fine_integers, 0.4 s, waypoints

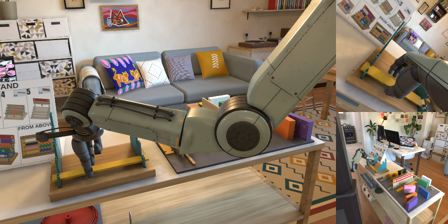R 677 -246 58, -2 -6 -100, 33 -94 4, 41, tips 19 26 149, 31 85 150, 8 86 150, -13 49 78. Base. Camera 421 419 469, 2 -94 -35, -100 -1 -4
67735,-24594,5815,30463,5206,-473,4091,1931,2550,14894,3102,8546,15010,816,8557,15024,-1328,4876,7820,0,0,0

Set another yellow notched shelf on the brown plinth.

67752,-24600,9365,30466,5202,-471,4003,1915,2607,14893,3099,8555,15008,813,8567,15020,-1330,4826,7912,22,1,3
